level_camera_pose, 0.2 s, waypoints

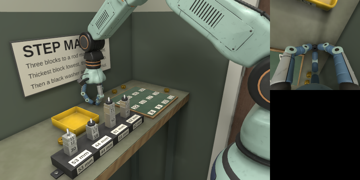R -173 350 726, -3 100 -2, -64 -1 77, 18, tips 0 -17 145, 14 8 145, -15 8 145. Base. Camera 354, 0 38 92, 100 1 0
R457587431497600498436499577018t500500500i500500500m500500500 B500500500

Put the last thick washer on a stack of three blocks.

R457587427497600498436499577015t500501500i499500500m502499499
